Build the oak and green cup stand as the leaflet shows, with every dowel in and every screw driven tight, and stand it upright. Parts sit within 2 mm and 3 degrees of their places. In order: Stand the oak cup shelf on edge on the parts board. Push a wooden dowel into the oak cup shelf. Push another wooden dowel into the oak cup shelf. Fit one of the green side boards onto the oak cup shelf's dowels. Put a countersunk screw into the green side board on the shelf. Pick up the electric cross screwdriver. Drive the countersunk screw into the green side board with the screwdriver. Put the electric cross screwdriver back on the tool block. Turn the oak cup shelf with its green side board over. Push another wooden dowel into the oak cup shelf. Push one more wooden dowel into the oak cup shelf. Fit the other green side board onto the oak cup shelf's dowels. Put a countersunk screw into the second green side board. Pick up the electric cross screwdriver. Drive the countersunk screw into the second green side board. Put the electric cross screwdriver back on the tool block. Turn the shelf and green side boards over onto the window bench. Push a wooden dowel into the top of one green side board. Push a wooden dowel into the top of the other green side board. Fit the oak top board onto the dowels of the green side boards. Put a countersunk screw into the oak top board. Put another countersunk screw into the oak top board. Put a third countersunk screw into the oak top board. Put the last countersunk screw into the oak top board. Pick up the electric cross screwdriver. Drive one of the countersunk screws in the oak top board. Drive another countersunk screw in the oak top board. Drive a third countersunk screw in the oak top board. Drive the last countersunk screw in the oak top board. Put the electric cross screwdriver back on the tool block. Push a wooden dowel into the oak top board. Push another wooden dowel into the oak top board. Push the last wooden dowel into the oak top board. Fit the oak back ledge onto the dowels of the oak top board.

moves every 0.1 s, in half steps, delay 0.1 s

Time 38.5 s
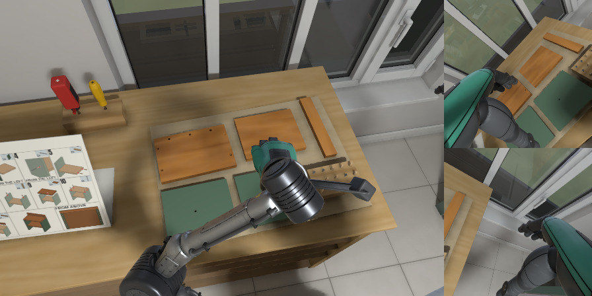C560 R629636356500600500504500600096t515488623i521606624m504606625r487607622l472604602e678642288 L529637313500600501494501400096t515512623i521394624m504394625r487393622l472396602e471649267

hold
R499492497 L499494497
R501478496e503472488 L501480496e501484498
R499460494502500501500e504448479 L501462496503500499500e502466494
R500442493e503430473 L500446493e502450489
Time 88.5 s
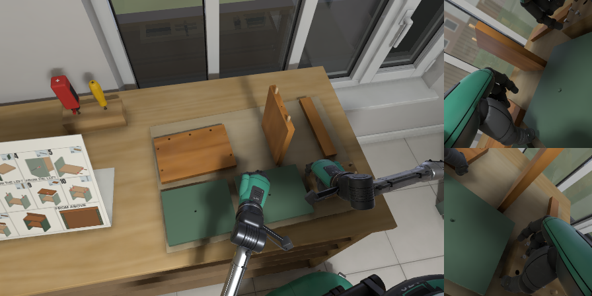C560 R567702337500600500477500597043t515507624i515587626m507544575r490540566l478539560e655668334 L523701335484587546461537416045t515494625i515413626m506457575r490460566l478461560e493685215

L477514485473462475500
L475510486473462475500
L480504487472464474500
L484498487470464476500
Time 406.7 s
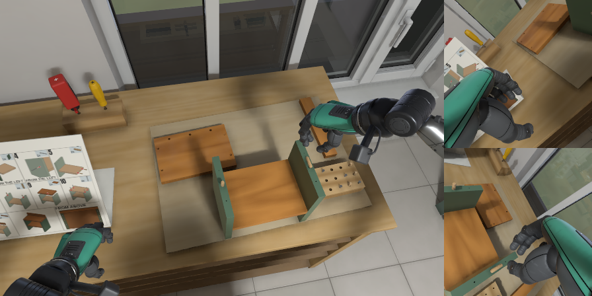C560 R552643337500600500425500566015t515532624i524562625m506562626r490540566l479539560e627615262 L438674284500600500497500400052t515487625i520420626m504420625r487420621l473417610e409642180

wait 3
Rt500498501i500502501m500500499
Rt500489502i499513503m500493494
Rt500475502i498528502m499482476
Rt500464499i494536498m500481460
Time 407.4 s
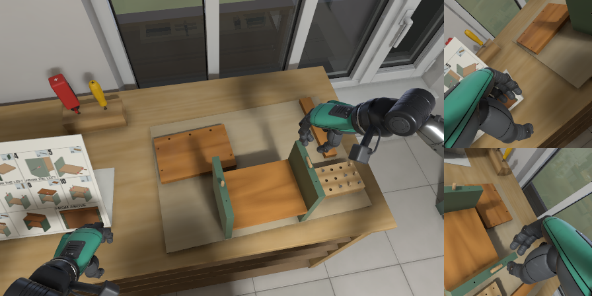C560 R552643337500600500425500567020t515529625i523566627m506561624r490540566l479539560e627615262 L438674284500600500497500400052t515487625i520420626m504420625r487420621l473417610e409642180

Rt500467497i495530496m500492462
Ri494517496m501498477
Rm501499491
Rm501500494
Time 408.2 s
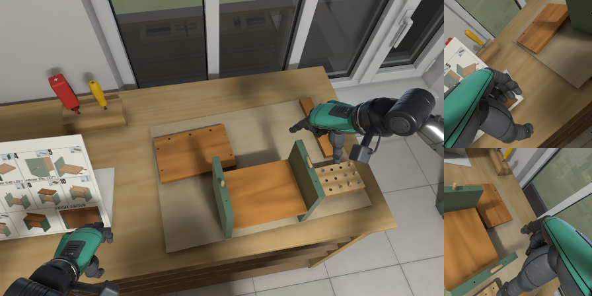C560 R552644337500600500424500565069t515490624i515605624m506544574r490540566l479539560e627616262 L438674284500600500497500400052t515487625i520420626m504420625r487420621l473417610e409642180

R503524499500464500500t500511494i500488498e497516505
R503524499500464500500t500511487i500490491e492518509
R504528498500462500500t500510485i500487484e487518513
R504524498499462502500t501510488i501489485
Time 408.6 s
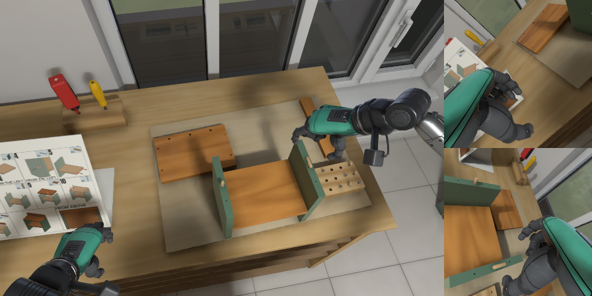C560 R553649337500600500411500545041t515509618i515587623m506544574r490540566l479539560e626619264 L438674284500600500497500400052t515487625i520420626m504420625r487420621l473417610e409642180

R503524499499464502500t501511494i501490491
R504524498500464500500t501510497i501490497
R504524498500464500500t501512499i501490499
R504526498500464500500t501508500i501495500
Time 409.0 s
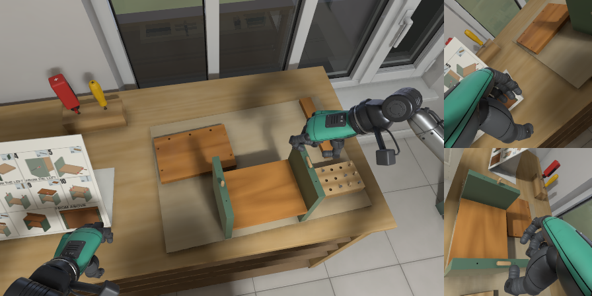C560 R553654337500600500402500519021t517522607i516573608m506544574r490540566l479539560e623623267 L438674284500600500497500400052t515487625i520420626m504420625r487420621l473417610e409642180

R503524499500462500500i501495500
R503524499500462500500i500495500
R504526498500464500500t500498500i500496500
R504520498500472500500t500500499
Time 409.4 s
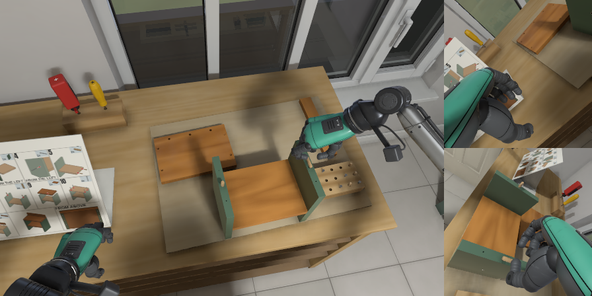C560 R554659336500600500400500495010t517530607i518566608m506544574r490540566l479539560e617626270 L438674284500600500497500400052t515487625i520420626m504420625r487420621l473417610e409642180

Rt500498499i500498499
Rt500502498i501495498m500500498r500500498l500500498
Rt500501500i500499500m501500500r499500500l500500499
Rt500503499i500498499m500500499r500500499l500500499
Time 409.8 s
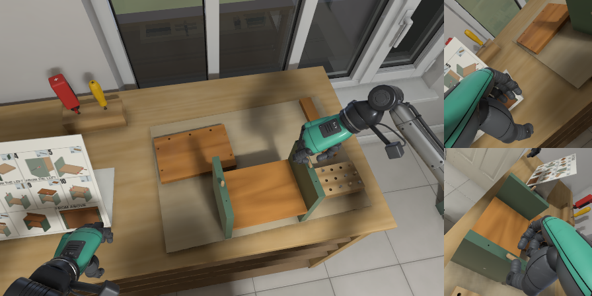C560 R555662336499600500402499479009t517529606i518563608m506544574r490540566l479539560e613627271 L438674284500600500497500400052t515487625i520420626m504420625r487420621l473417610e409642180

R500508500t500500501i500502501m500500501r500500501l500500501
R500522500r500500501e502502501
R501526498m500500501
R501518498
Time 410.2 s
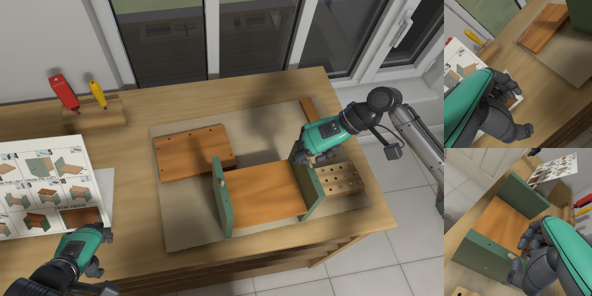C560 R554664336500600500402500480007t517531606i518562608m506543574r490540565l478539559e614628271 L438674284500600500497500400052t515487625i520420626m504420625r487420621l473417610e409642180

R501512498
R500506500
R500504500
hold
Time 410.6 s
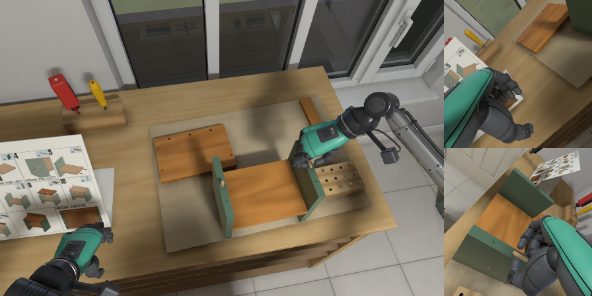C560 R555667336500600500402500480007t517531606i518563608m506543574r490540566l478539560e614629271 L438674284500600500497500400052t515487625i520420626m504420625r487420621l473417610e409641180

hold
Rt500505500i500495500
hold
Ri500495500
Rt500502500i501495500
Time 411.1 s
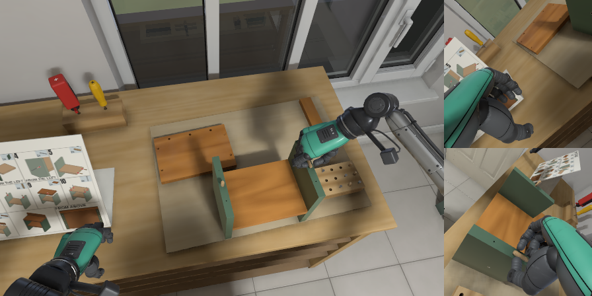C560 R555667336500600500402500480002t517534606i518560608m506543574r490540566l478539560e614629271 L438674284500600500497500400052t515487625i520420626m504420625r487420621l473417610e409641180

Ri501495500
Rt500501500i501495500
Rt500502500i500498500
Rt500500499i500499499
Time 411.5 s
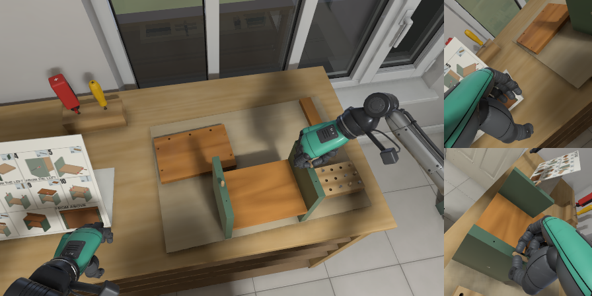C560 R555667336500600500402500480000t517536607i519554608m506543574r490540566l478539560e614629271 L438674284500600500497500400052t515487625i520420626m504420625r487420621l473417610e409641180

Rt500502498i500497497m500500497r500500498l501500498
Ri501496497r500500497
R500496500t501504498i501495498m500500497l501500497
R498488499m500500497r500500497
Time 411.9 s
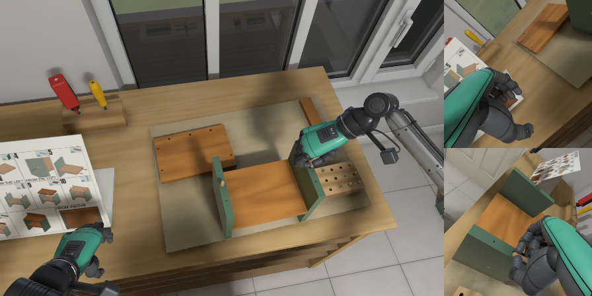C560 R555667336500600500402500480000t517536606i519554608m506543573r490540565l479539559e614629271 L438674284500600500497500400052t515487625i520420626m504420625r487420621l473417610e409641180

R498482499i500496498m500500497r500500497l501500498
R500480500m500500497l500500498
R500480500m500500497r500500497l500500498
R500480500
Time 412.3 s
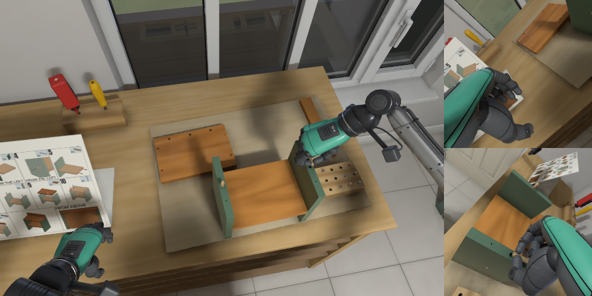C560 R555665336500600500402500480000t518536606i519553608m506544568r490540561l479539555e614628271 L438674284500600500497500400052t515487625i520420626m504420625r487420621l473417610e409641180

R500474500m500500497r500501498l500501498
R500460500
R501462498
R501478498m500501499r500501499l500501499
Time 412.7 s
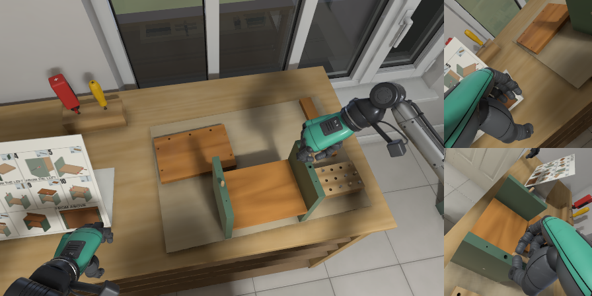C560 R555659336500600500402500480000t518536606i519553608m507544565r490541559l478540553e613626271 L438674284500600500497500400052t515487625i520420626m504420625r487420621l473417610e409641180

R500496500
hold
hold
hold
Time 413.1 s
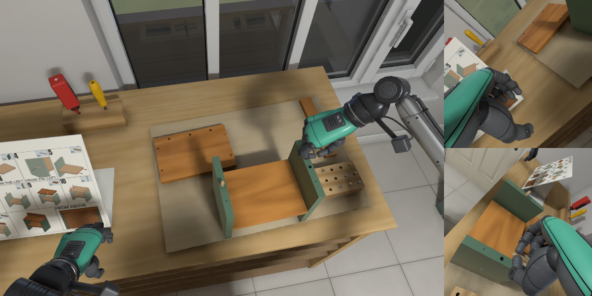C560 R555656336500600500402500480000t518536606i519553608m507545564r490542558l478541552e612625271 L438674284500600500497500400052t515487625i520420626m504420625r487420621l473417610e409641180

R502498501487510508500t500505498i501495497r500501500
R503498502476520518500t500507497i501493496r499501499
R505498503471526522500i502492495l500500499
R507498504471526522500t501508496m500500499l500501499
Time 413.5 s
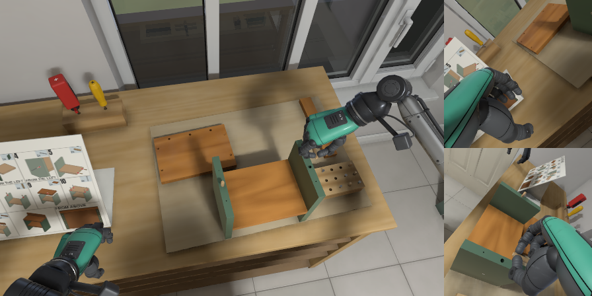C560 R554656336494599492401493487000t518536606i519553608m507545564r490542557l478541552e611626271 L438674284500600500497500400052t515487625i520420626m504420625r487420621l473417610e409641180

R505498503471526522500r500501499
R503498502471526522500
R503500502471528522500e523518494
R503500502471528522500
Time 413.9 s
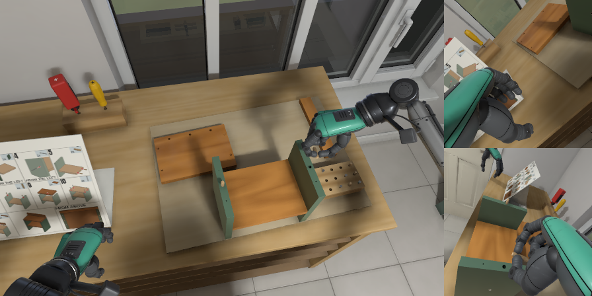C560 R555655336475593474403477509000t518536606i521553608m507545563r490543556l478542551e613630271 L438674284500600500497500400052t515487625i520420626m504420625r487420621l473417610e409641180

R504500501471526522500
R504500501473526523500e531542489
R504500501473526523500
R504502501471526522500e532548480
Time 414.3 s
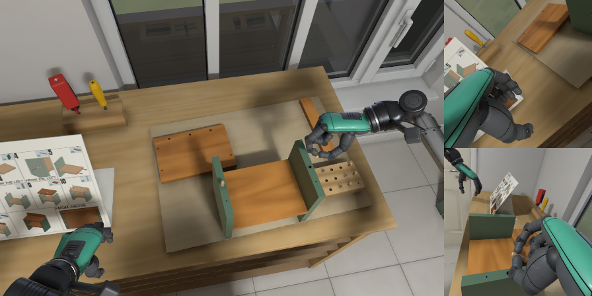C560 R554655336455581463412466533000t518536606i521553608m507545563r490543556l478542551e619636269 L438674284500600500497500400052t515487625i520420626m504420625r487420621l473417610e409642180

R504498501470528524500
R504502501470528524500e533548476
R504500498471526522500
R504502498471526522500e531546470
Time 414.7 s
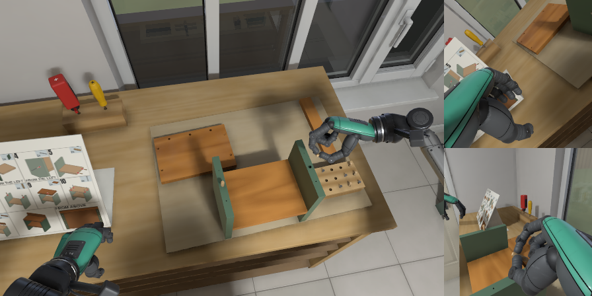C560 R555654336435564458427463557000t518536606i521553608m507545563r490543556l478542551e626645265 L438674284500600500497500400052t515487625i520420626m504420625r487420621l473417610e409642180

R503502499471526522500e529548467
R501504498471526522500e526550467
R501502498473526523500
R502502497473526523500e528538461
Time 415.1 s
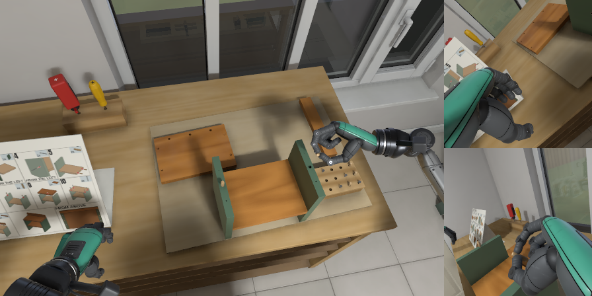C560 R555654336421546459442466574000t518536606i521553608m507545563r490543556l478542551e632655259 L438674284500600500497500400052t515487625i520420626m504420625r487420621l473417610e409642180

R502500497471526522500e522540459
R501502496470526524500e520540458
R501502496470526524500e522532459
R501502496471526522500e522528459
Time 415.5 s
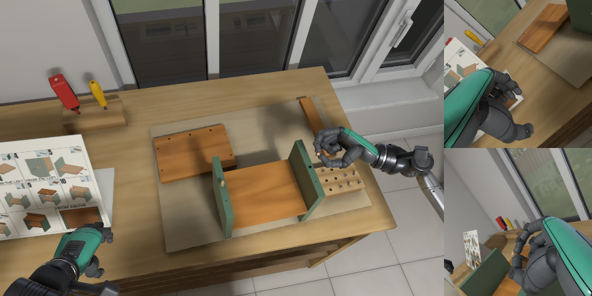C560 R555654336407522470465477591000t518536606i521553608m507545563r490543556l478542551e637662251 L438674284500600500497500400052t515487625i520420626m504420625r487420621l473417610e409642180

R501500496471528522500
R499502494471526522500e517520463
R497508493476522518500
R494514494483516515500
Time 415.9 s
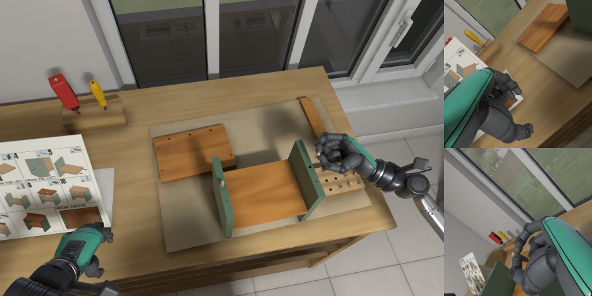C560 R555653336401502487486494599000t518536606i521553608m507545563r490543556l478542551e642667243 L438674284500600500497500400052t515487625i520420626m504420625r487420621l473417610e409642180

R492522497490510508500
R491526499
R494520498499500502500
R498508499t502508497i500491495
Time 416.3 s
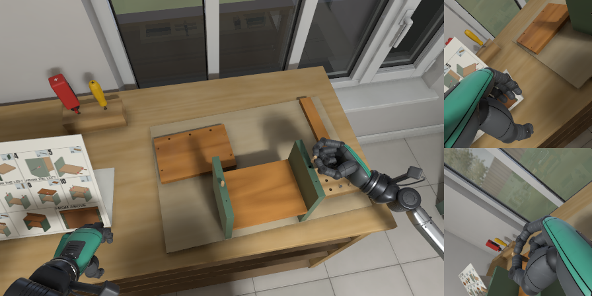C560 R553657335400495495495502600000t518536606i521553608m507545563r490543556l478542551e643669239 L438674284500600500497500400052t515487625i520420626m504420625r487420621l473417610e409642180

hold
hold
hold
Rt502505497i495497497r500500499
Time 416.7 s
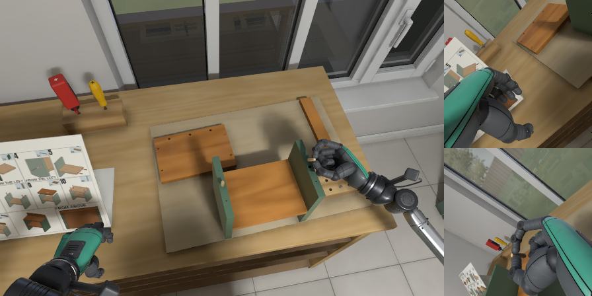C560 R553658335400494494494502600000t518535607i525551608m507545563r490543556l478542551e642670239 L438674284500600500497500400052t515487625i520420626m504420625r487420621l473417610e409642180

Rt501503498i495499498m500500501r500499501l501499501
Rm500500503r500499502l501499502
Ri498498499r500499503
Rt500503498m500500503l501499502
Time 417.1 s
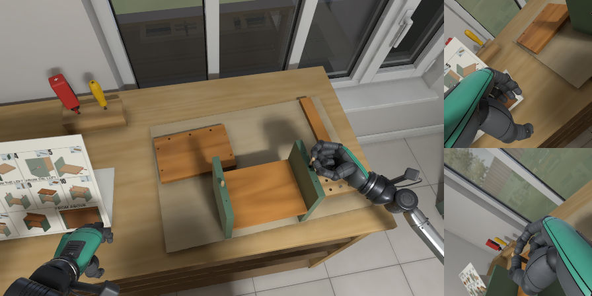C560 R553658335400494494494502600000t519535607i520553608m507544564r490542557l478541552e642670239 L438674284500600500497500400052t515487625i520420626m504420625r487420621l473417610e409642180

R500500500
R500504500
R500510500
R502512501
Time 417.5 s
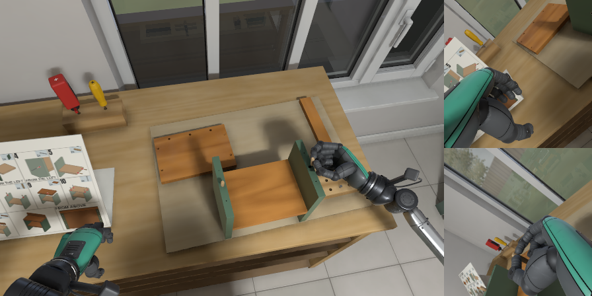C560 R553658335400494494494502600000t518535606i519553608m507544567r490542559l479540554e642671239 L438674284500600500497500400052t515487625i520420626m504420625r487420621l473417610e409642180

R502512501m500499501r500500501l500500501
R500510500
R498510499
R498508499
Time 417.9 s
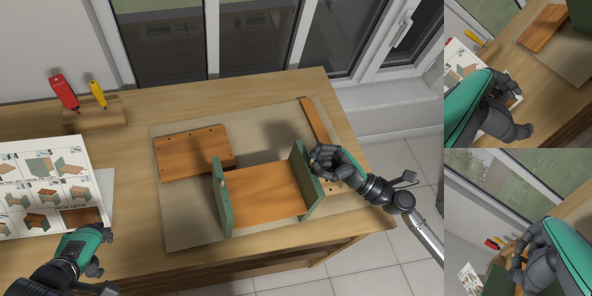C560 R553661335400494494494502600000t518535606i519553608m507544568r490542560l479540555e641672239 L438674284500600500497500400052t515487625i520420626m504420625r487420621l473417610e409642180

R500508500
R502508501
R502508501
hold
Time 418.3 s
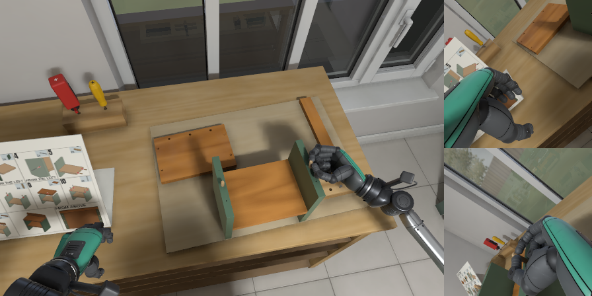C560 R553663335400494494494502600000t518535606i519553608m507543568r490542560l478540555e641673239 L438674284500600500497500400052t515487625i520420626m504420625r487420621l473417610e409642180

hold
R501500498
hold
hold
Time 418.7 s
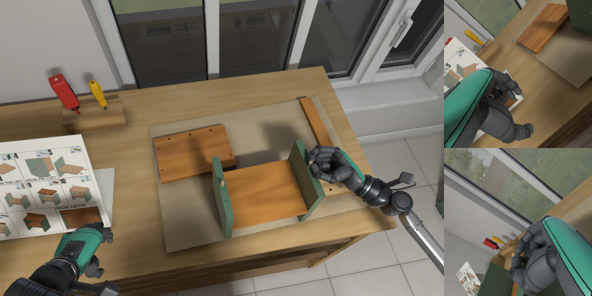C560 R553663335400494494494502600000t518535606i519553609m507543568r490542560l478540555e640674238 L438674284500600500497500400052t515487625i520420626m504420625r487420621l473417610e409642180

Rt500501499i500499499
Rt500499500i500501500
hold
Rt500498500i500502500
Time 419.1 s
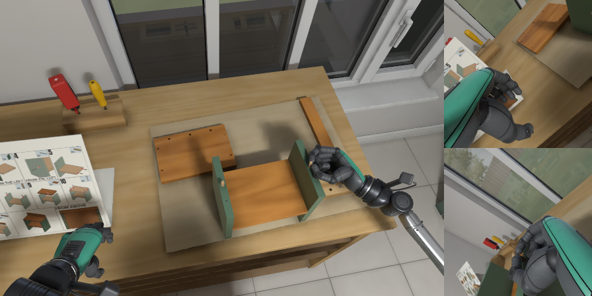C560 R553663335400494494494502600000t518535606i519554608m507543568r490542560l478540555e640674238 L438674284500600500497500400052t515487625i520420626m504420625r487420621l473417610e409642180

Rt500497500i499503500
Rt500496500i499504500
Rt500492501i499511499m500500502r500500502l500500502
Rt499495500i499509499m500501503
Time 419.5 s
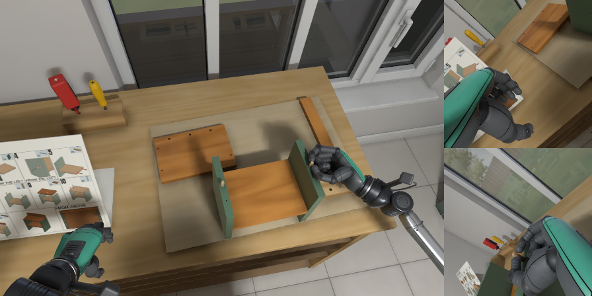C560 R553663335400494494494502600002t518532606i518556608m507543568r490542560l478540555e640674238 L438674284500600500497500400052t515487625i520420626m504420625r487420621l473417610e409642180

Rt499499500m500501504
Rm500500504r500500502l500500502
R504498501t500501500r500500502
R512498500m500500502
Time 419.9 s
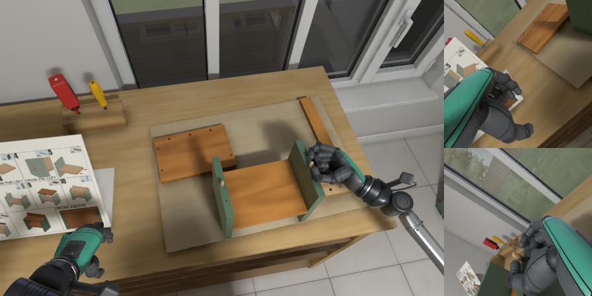C560 R553663335400494494494502600012t517528606i517566608m507544572r490542563l478540557e640674238 L438674284500600500497500400052t515487625i520420626m504420625r487420621l473417610e409642180

R516494501r500499501
R519490500r500499501l501499501
R522482500e506496494
R528474501r500499501e509492494
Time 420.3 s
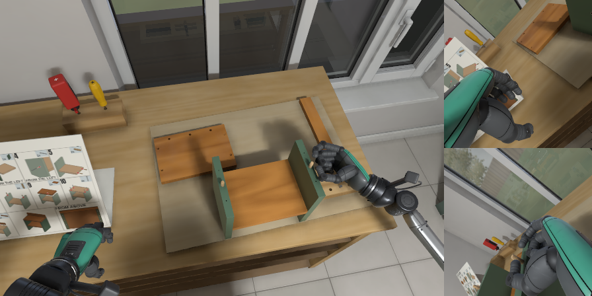C560 R556662336400494495494502600012t518528606i517566608m507544574r490541565l478540558e641673238 L438674284500600500497500400052t515487625i520420626m504420625r487420621l473417610e409642180

R532462502l500500501e515482495
R537452503e521474497
R529460500e516478498
R514480500
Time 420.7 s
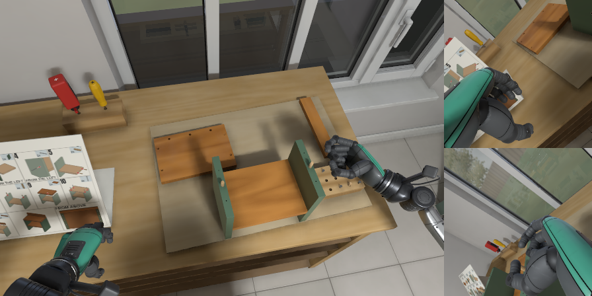C560 R563655336400494495494502600012t518528606i517566608m507544574r490540566l478539560e644670237 L438674284500600500497500400052t515487625i520420626m504420625r487420621l473417610e409642180

hold
hold
hold
hold
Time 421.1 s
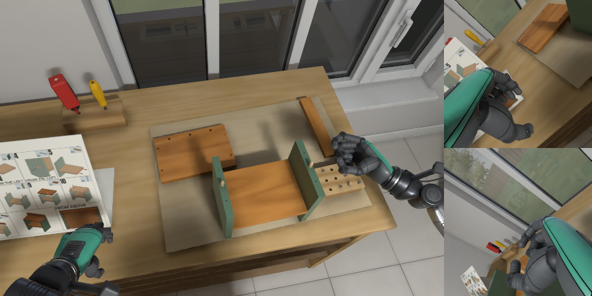C560 R564653336400494494494502600012t518528606i517566608m507544574r490540566l478539560e645668237 L438674284500600500497500400052t515487625i520420626m504420625r487420621l473417610e409642180

hold
Lt500503500i500495501m500506498r500501500
Lt500511501i498487501m501519487r501515494l501507500
Lt500520499i496480499m501531470r502534477l504530491
Lt500521498i495481497m502529457r502536458l506543470
Lt500515497m501516464r500523457l504532457
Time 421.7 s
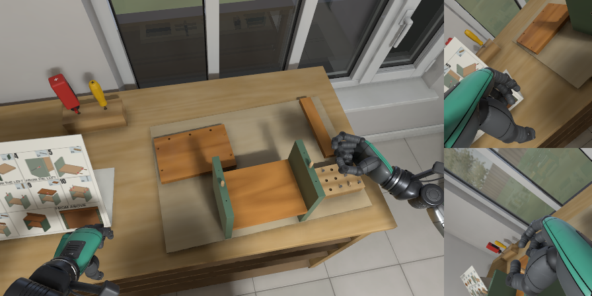C560 R565653336400494494494502600012t518528606i517566608m507544574r490540566l478539560e645668237 L438674284500600500497500400059t515497626i519407627m505440611r489437614l474429609e409642180

Li498494498m500504482r501507469l502513464
Lm501501492r500501487l500501480
Lt500501500i500499500r501500495l501500495
Lm501501498r501500498l501500498
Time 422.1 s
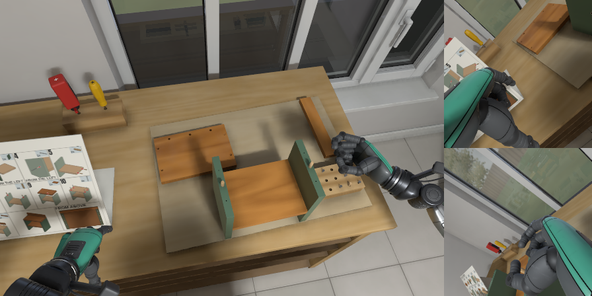C560 R565653336400494494494502600012t518528606i517566608m507544574r490540566l478539560e645668237 L438674284500600500497500400072t515512623i515395624m505456576r490460568l478461564e409642180

Rt500498504i499504506 Lr501500498l501500498
Rt500487513i497516515
Rt501474517i498530516 Ll500500498
Rt499470513i499533509
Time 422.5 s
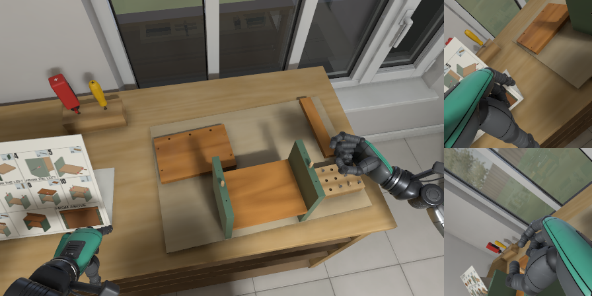C560 R564653336400494494494502600018t518525612i516572615m507544574r490540566l478539560e645668237 L438674284500600500497500400072t515512623i515394624m506457574r490460566l479461561e409642180

Rt500472504
Rt498484499i501509498
Rt498492498
hold
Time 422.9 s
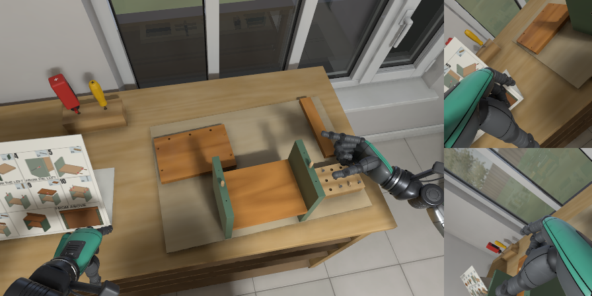C560 R564653336400494494494502600068t517490624i515603625m507544574r490540566l478539560e645668237 L438674284500600500497500400072t515512623i515394624m506457574r490460566l479461560e409642180

hold
hold
R488494504505496482500t500505501i499500500 L529478529501488498500t500499500i500501500
R475490505510492466500t500512501i500494500 L558456557501476496500t500494502i500506502
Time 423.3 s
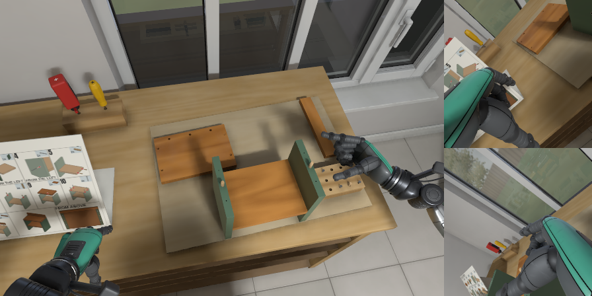C560 R565653336400494494494502600070t515488623i515601625m507544574r490540566l478539560e645668237 L438674284500600500497500400072t515512623i515394624m506457574r490460566l479461560e409642180

R472486510512490460500t500517501i500489500 L572446573501470496500t500489501i500511501
R472490510510490459500t499513501i500489500 L572448573501470496500t500485501i500515501
R472486510511490457500i500497499 L573446572502470497500i500512500
R471486507513490458500i500499500 L572444569502470497500t500500499i500501500l500500499
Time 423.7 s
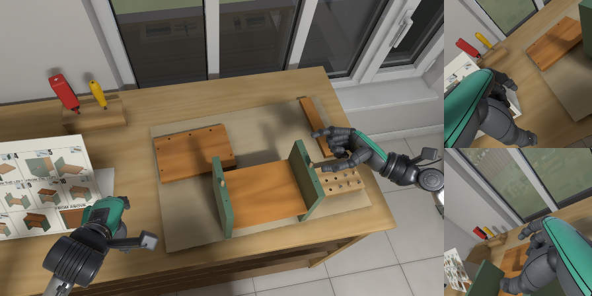C560 R558652338404524488486496599047t515504624i515590625m507544574r490540566l478539560e645660244 L453663299504600501518500402051t515499625i515409625m506457574r490460566l479461560e414649202

R468486505513490458500i500499500m500500499l501500499 L572446569502470497500t500499500i500502500m500500499r500500499
R468488505512490460500i500497500m499500500l501500500 L573448572501470496500t500498500m499500500r499500500e570466601
R467486507512490460500t500499500i500498500l500500499 L573446572501470496500t500496500i500503500m500500499
R467488507513490458500m500499500r500500499l500500499 L567448566502472497500m500500499r500500499l500500499
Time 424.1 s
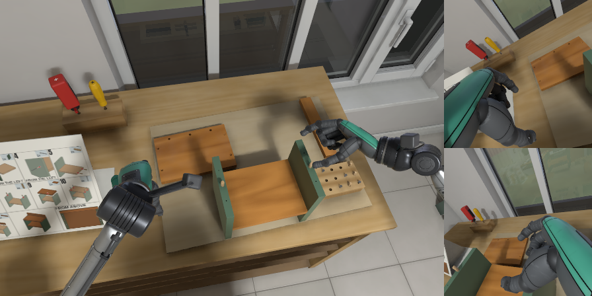C560 R552650339416552484477492597045t515506625i515588625m506544574r490540566l479539559e640654252 L468651314507600502539499408047t515496624i515412625m506457574r490460565l479461559e428645226

R467486507513490458500m500500501r500500501l500499500 L543468540503482499500m500500501r500500501l501500500
R466488504511490457500i500498500m501500500r500500501l501500500 L516488513t500499500m500500501
R463486502511490457500m500500499r500501500 Ll500500501
R460486503513490458500r500500499l500500499e459458533
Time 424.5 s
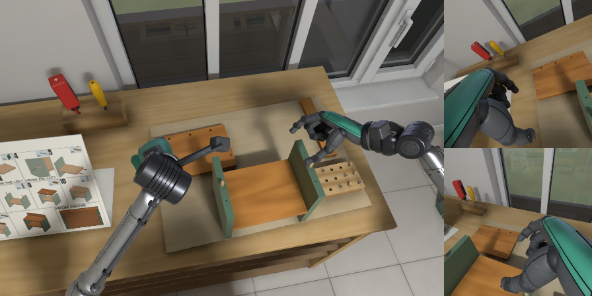C560 R546649340437576484467492594045t515505625i515587625m506544574r490540566l479539559e632648260 L476646321507600504549500413045t515494624i515412626m506457574r490460566l479461559e439639237

R463488505512490460500l500500499e455458533
R465490506512490460500m500500499r500500499
R465492506513490458500t500501499i500501500m500500501r500500501l500500501 L502500501
R463490505513490458500
